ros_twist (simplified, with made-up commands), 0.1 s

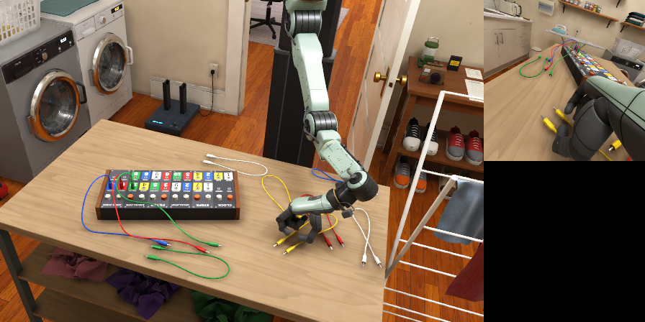R 744 160 32, 32 -15 -93, -11 -99 12, 12, tips 22 34 129, 23 79 130, 8 52 89, -14 48 80. Base. Camera 1662 220 993, -77 -20 -60, -30 95 6

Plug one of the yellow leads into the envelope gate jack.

twist: {linear: {x: 0.040, y: -0.004, z: -0.038}, angular: {x: 0.00, y: 0.00, z: 0.00}}
gripper: {position: 0.013}
thumb: {thumb_x: 0.000, thumb_y: 0.000, thumb_z: 0.000}
index: {index_x: 0.000, index_y: 0.000, index_z: 0.000}
middle: {middle_x: 0.000, middle_y: 0.000, middle_z: 0.000}
ring: {ring_x: 0.000, ring_y: 0.000, ring_z: 0.000}
cmd_vel: {linear: {x: 0.000, y: 0.000}, angular: {z: 0.00}}
